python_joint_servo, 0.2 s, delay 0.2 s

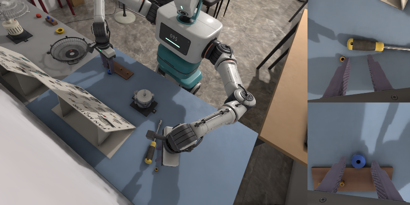R joints 126 46 -125 109 -69 76 -127, 432 -232 991, 0 0 -100, 0 -100 0, 56. L joints 100 44 -88 61 98 -93 -32, 596 343 1038, 10 -14 -99, -75 -66 1, 38. Torso joints 368. Base. Camera 757 398 1715, -41 -32 -85, -70 71 8
right.servo_j([2.200, 0.807, -2.185, 1.906, -1.208, 1.322, -2.222])
right.gripper.move(0.056)
left.servo_j([1.748, 0.774, -1.544, 1.058, 1.712, -1.625, -0.551])
left.gripper.move(0.038)
torso.move(0.368)
base.move(0.000, 0.000, 0.000)

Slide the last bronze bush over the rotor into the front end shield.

right.servo_j([2.202, 0.808, -2.184, 1.906, -1.205, 1.324, -2.223])
left.servo_j([1.677, 0.669, -1.560, 0.779, 1.684, -1.551, -0.692])
